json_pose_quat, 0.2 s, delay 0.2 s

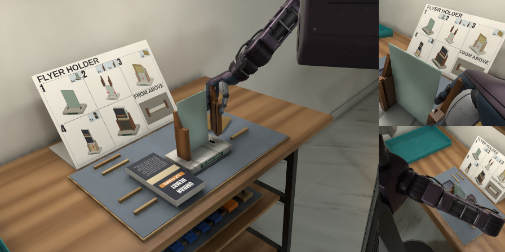R 381 -248 145, 13 46 -88, 97 -24 2, 34, tips 12 6 104, 16 51 107, 3 56 104, -11 54 103, -23 45 92. Base. Camera 52 664 634, 35 -80 -49, -93 -36 -8
{"arm": {"position": [0.381, -0.248, 0.145], "rotation": [0.145, -0.761, -0.601, -0.196], "gripper": 0.034, "thumb": [0.012, 0.006, 0.104], "index": [0.016, 0.051, 0.107], "middle": [0.003, 0.056, 0.104], "ring": [-0.011, 0.054, 0.103], "little": [-0.023, 0.045, 0.092]}, "base": [0.000, 0.000, 0.000]}

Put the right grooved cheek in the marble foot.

{"arm": {"rotation": [0.145, -0.762, -0.600, -0.196], "gripper": 0.022, "thumb": [0.010, 0.018, 0.104], "index": [0.017, 0.061, 0.108], "middle": [0.003, 0.054, 0.104], "ring": [-0.011, 0.049, 0.101]}}
